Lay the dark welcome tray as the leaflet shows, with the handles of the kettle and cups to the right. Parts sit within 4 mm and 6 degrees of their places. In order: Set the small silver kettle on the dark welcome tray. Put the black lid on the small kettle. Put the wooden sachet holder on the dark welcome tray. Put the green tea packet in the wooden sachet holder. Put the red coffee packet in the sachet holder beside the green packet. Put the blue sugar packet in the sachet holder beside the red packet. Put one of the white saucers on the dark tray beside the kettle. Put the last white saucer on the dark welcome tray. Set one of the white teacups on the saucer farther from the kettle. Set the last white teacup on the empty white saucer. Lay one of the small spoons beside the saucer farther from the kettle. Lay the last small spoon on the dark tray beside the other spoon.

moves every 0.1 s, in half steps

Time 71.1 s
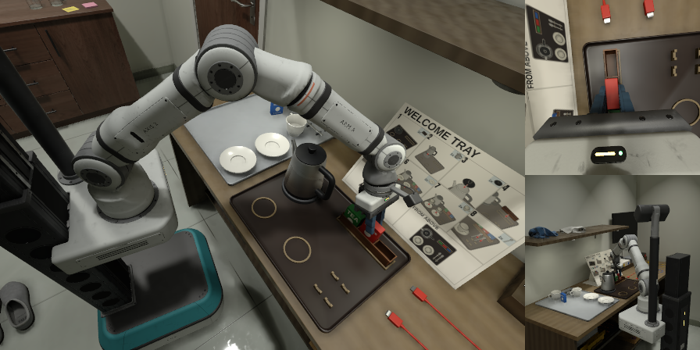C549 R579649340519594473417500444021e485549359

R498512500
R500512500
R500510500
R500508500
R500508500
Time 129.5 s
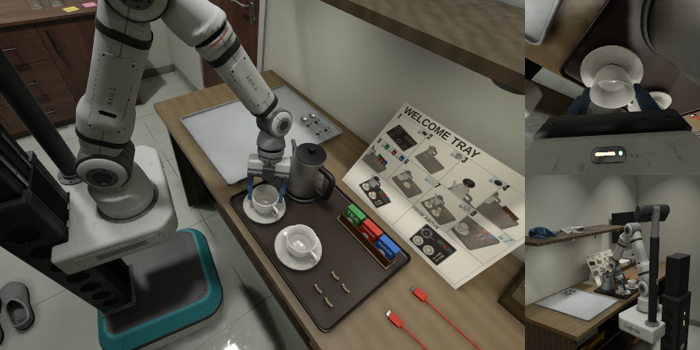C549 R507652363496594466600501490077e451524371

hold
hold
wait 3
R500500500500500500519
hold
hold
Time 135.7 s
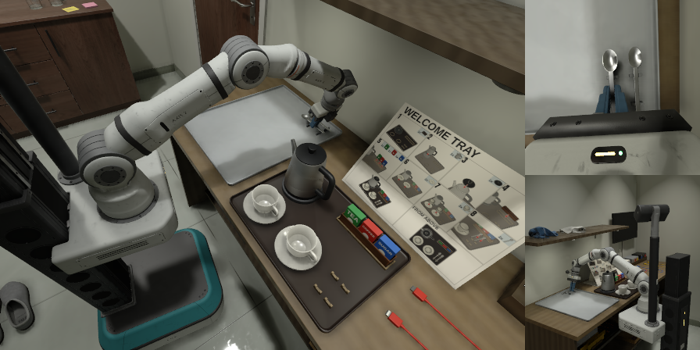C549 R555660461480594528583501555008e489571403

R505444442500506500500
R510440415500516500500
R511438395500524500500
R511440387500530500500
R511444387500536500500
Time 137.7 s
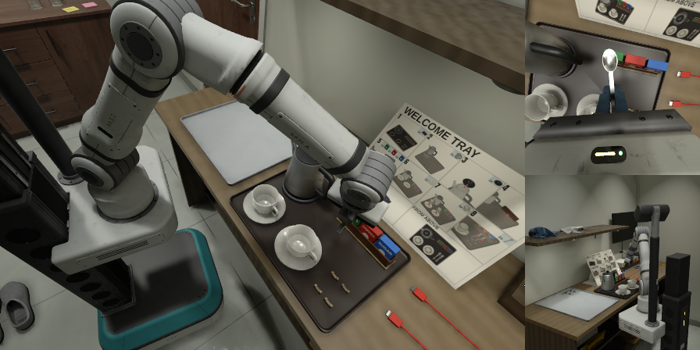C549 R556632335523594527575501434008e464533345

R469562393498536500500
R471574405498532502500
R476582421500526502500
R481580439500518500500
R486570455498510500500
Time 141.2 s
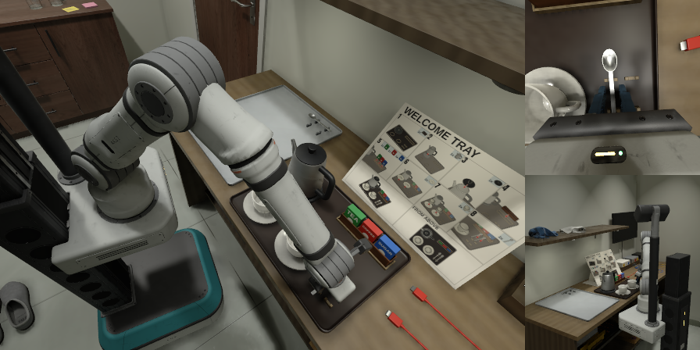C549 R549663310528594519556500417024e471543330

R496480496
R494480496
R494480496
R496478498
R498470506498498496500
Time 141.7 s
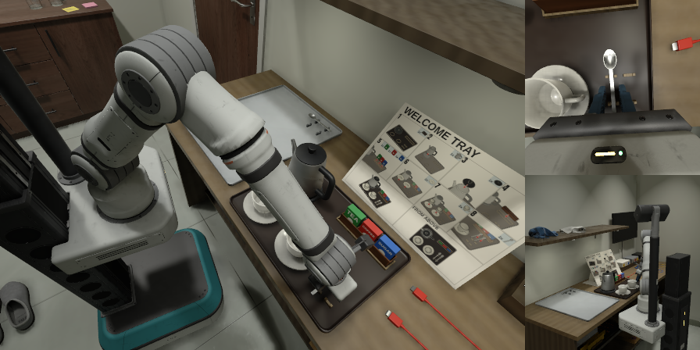C549 R548657310528594519556500417024e468540331

R501458516498496494500
R512440543498488494500
R527430573498480492500
R543436596498470494500
R549450608500464496500
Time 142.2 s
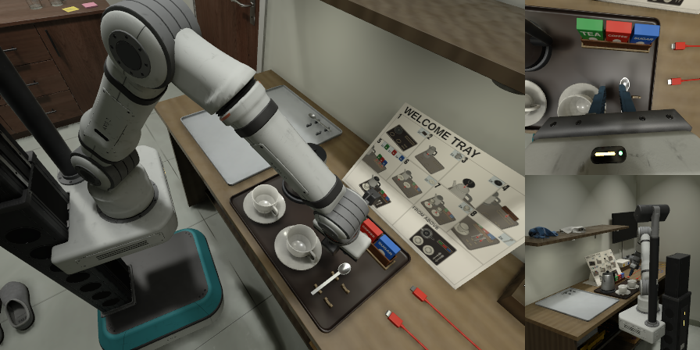C549 R554640327530593522570494429024e464533340

R554468616502462500500
R552480620502462502500
R548486622502462502500
R540490622502462502500
R532492625502462502500
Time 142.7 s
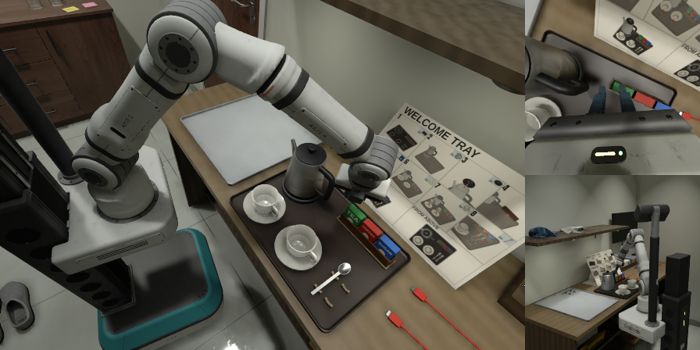C549 R567636361518593532591496458024e472537351

R528494627502462502500
R520494629502462502500
R514492629500462504500
R508494630500464504500
R504496628500464502500
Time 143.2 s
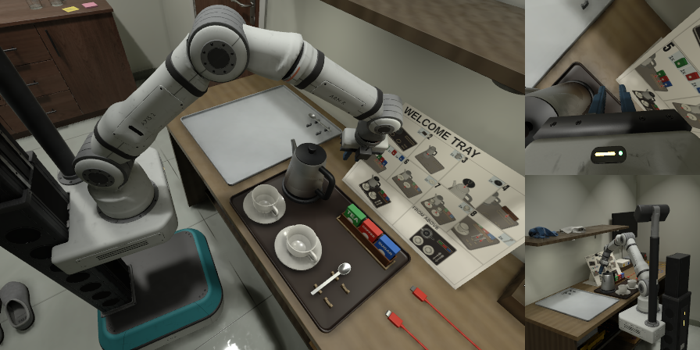C549 R571634396503593536600499493024e481545366

R500498628500464502500
R498500628500464502500
R496508628500464502500
R494514628500464502500
R492524627500466500500
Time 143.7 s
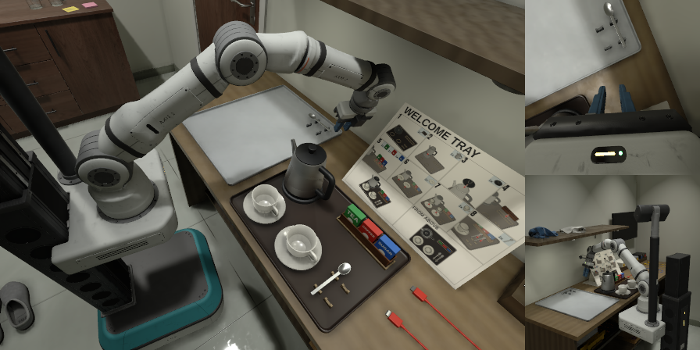C549 R569636431489593534596501527024e488556383

R492532623500466500500
R492540617500468500500
R493546610500474498500
R492548594500480498500
R492546574502484498500
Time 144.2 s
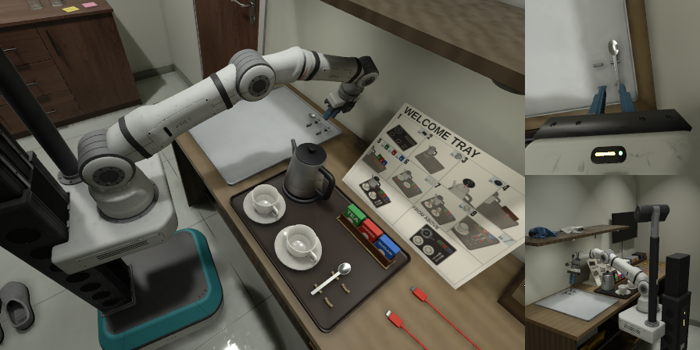C549 R566648460482594529586501550024e494577401

R494542548502490498500
R495534526500496500500
R496518510
R498506504
hold
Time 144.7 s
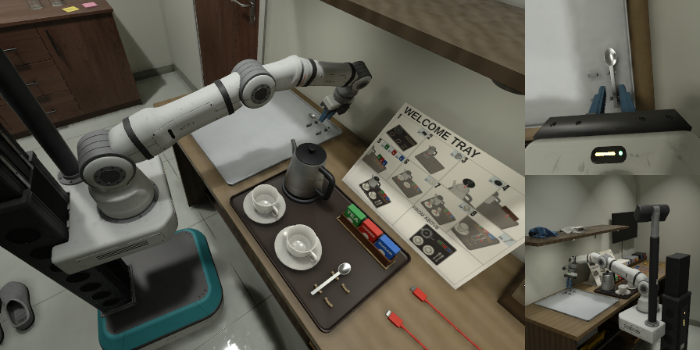C549 R565654466481594529585501553024e495586406

hold
R498512502500496500500
R496526508500494500500
R495534512
R494532510502498500500
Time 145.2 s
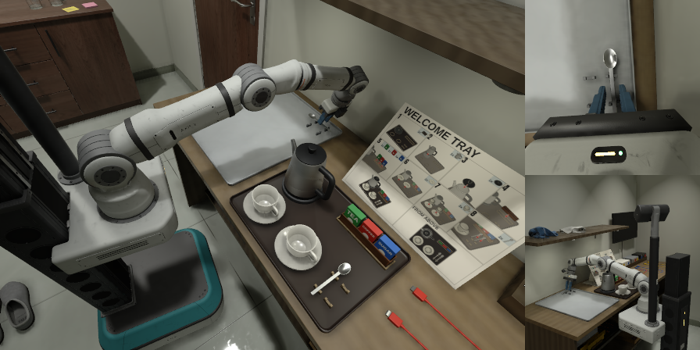C549 R565660468480594529583501555024e495589407

R494528506
R496520506
R498510504
hold
hold
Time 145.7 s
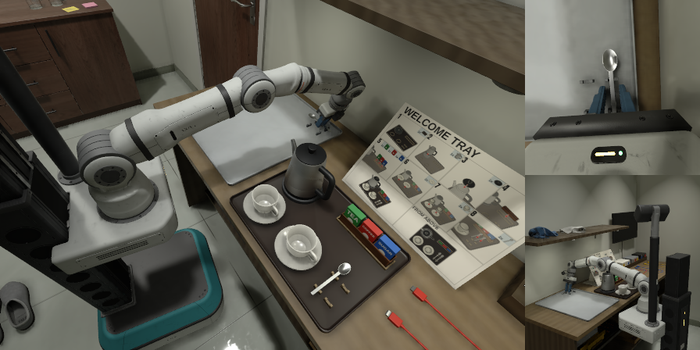C549 R564664469480594529583500556024e495590408

R500498498500500500476
hold
hold
R500500500
hold
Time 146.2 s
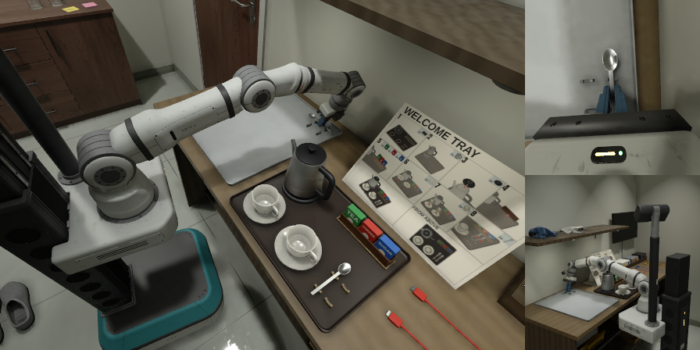C549 R564664468480594529583500556008e495590407

hold
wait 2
R500480498
R500458490
R498438468500502500500
R495434442500506500500
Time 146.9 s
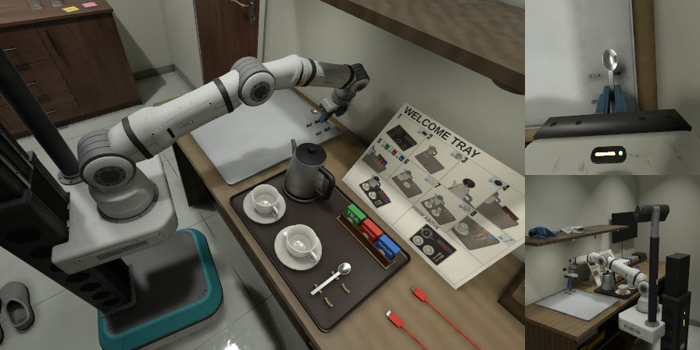C549 R564654464481594529584500555008e494584405

R494428420500514500500
R493428404500522500500
R493432396500528500500
R493438392498532500500
R493444388498534500500
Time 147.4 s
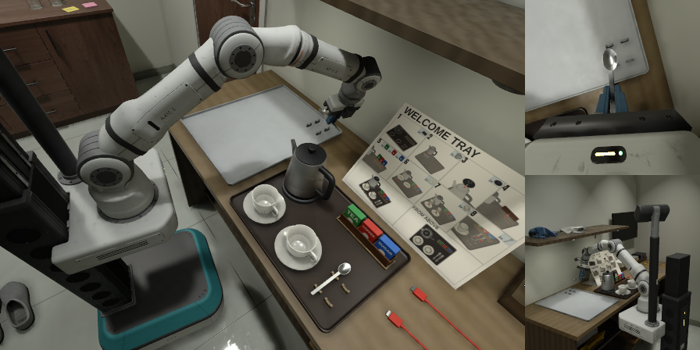C549 R563636437489594533595500533008e486556389

R493450386500536500500
R492458384500536502500
R492464382500534502500
R492470380498534500500
R490474378498536500500
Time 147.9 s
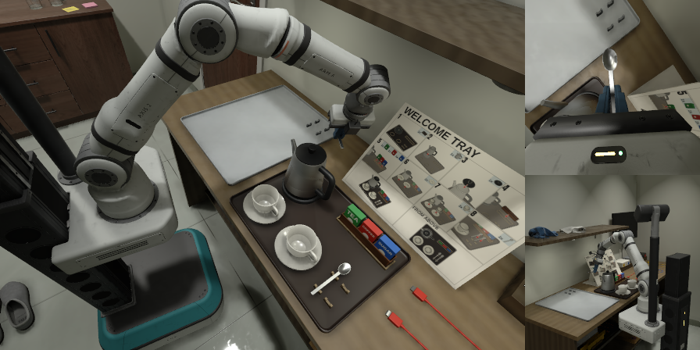C549 R561626405500594535600500499008e475540372

R492476378498536500500
R494476376500534500500
R492478376500534500500
R492484376498536500500
R492504378498536500500
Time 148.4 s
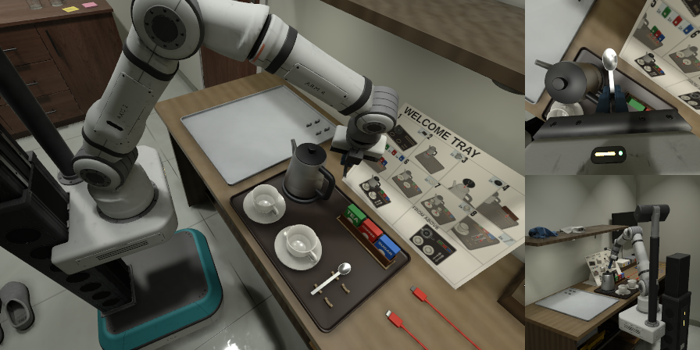C549 R560621374511594534595500469008e466532359

R492526380500534502500
R490540382500534502500
R490548384498536500500
R491554388498536500500
R491560390500536500500
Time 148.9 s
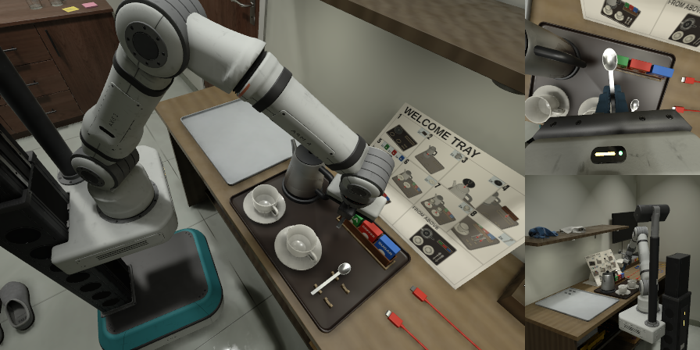C549 R557633339521594528578501437008e465533347

R491564390500534500500
R489564392498532500500
R491564398498530500500
R491562404498524500500
R492556418500514500500
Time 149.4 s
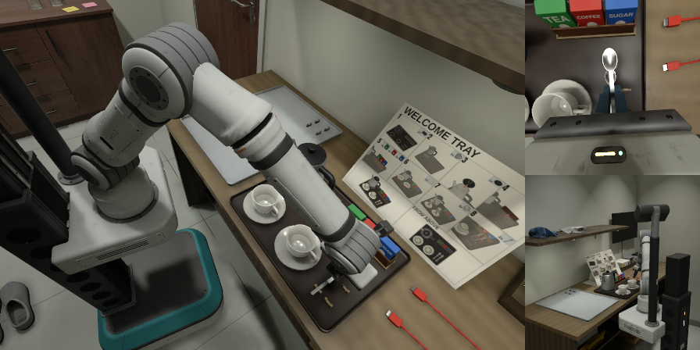C549 R555651311527594521558501419008e470540333

R493550436500508500500
R496542458
R497532476
R498518492
hold
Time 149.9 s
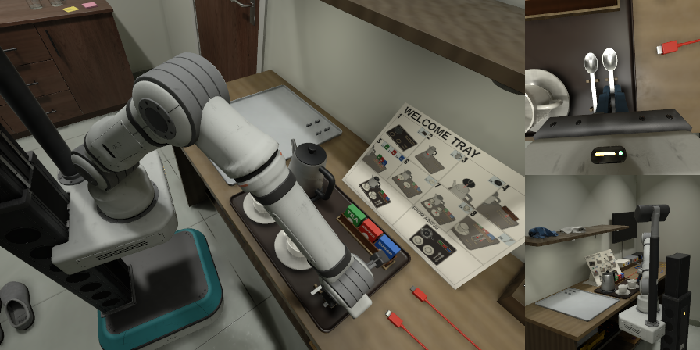C549 R554660303528594520556501417008e473546326

hold
R500498500
R500500500
R500504500
R500508500498500500500
R500510500
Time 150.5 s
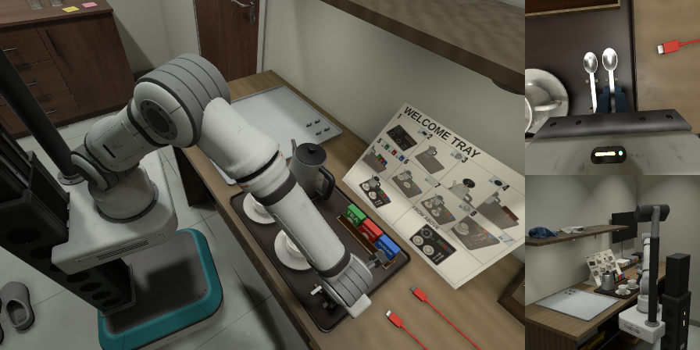C549 R554661303528594520556501417008e473546326

R498510500
R498510500
R500510500
R500510500
R500508500
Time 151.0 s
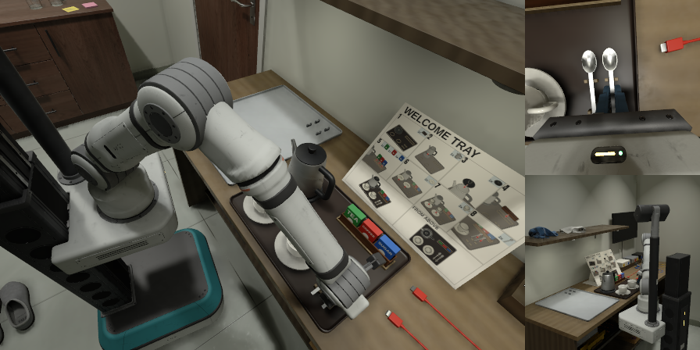C549 R554663303528594520556500417008e474547326

R500500500
hold
hold
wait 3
R500500500500500500516
hold
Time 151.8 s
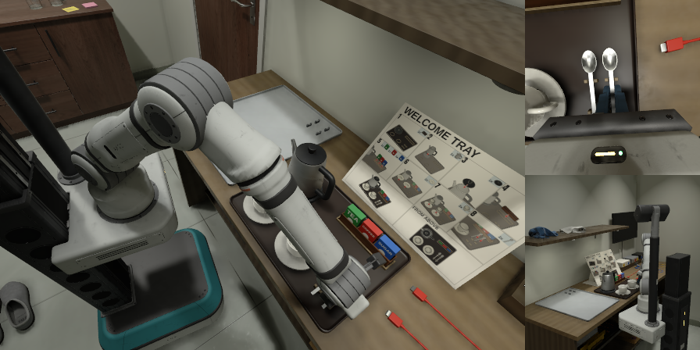C549 R554663303528594520556501417009e474547326

hold
hold
hold
R496486496
R490464492
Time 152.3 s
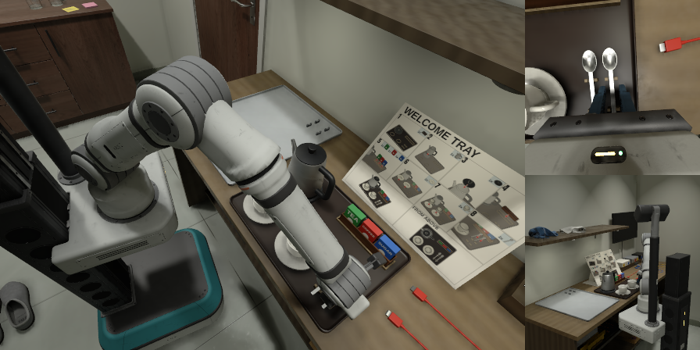C549 R553661302528594520556501417024e474547326

R480442491
R474428491
R470422495500500502500
R466422502500500502540
R462426510500500500540
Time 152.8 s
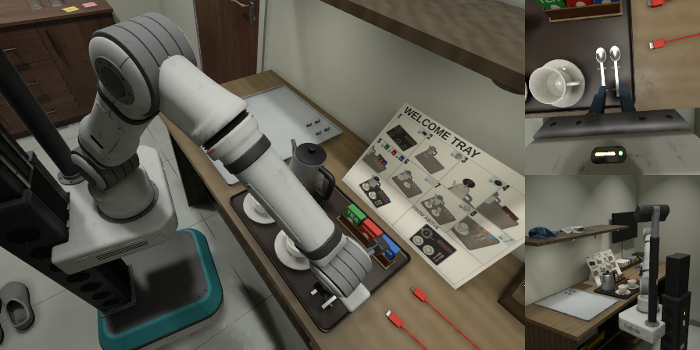C549 R547643301527594519556501417024e463536330

R459432514500500500540
R463442514500500500540
R471454511500500500540
R480470509500500502536
hold
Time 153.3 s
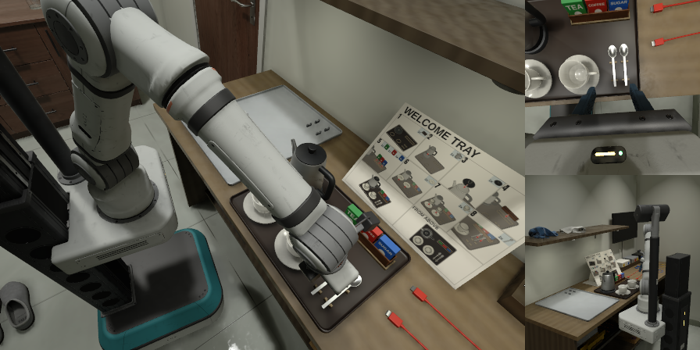C549 R538629305527594519556500417067e452528336

hold
hold
hold
hold
hold
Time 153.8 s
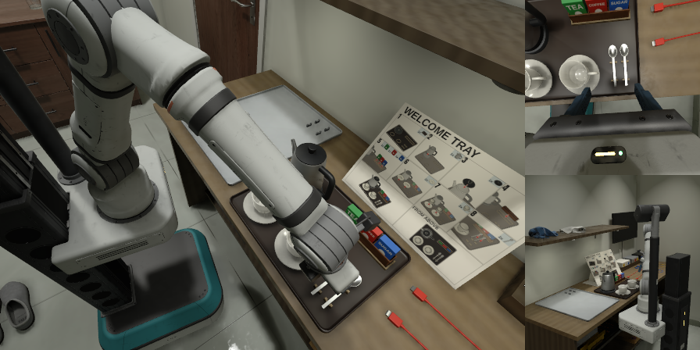C549 R538629305527594519556501417080e452528336

hold
hold
hold
hold
hold
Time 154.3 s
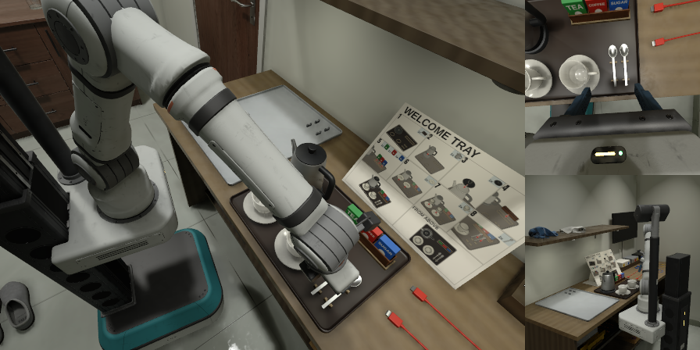C549 R538629304527594519556501417080e452528336

done
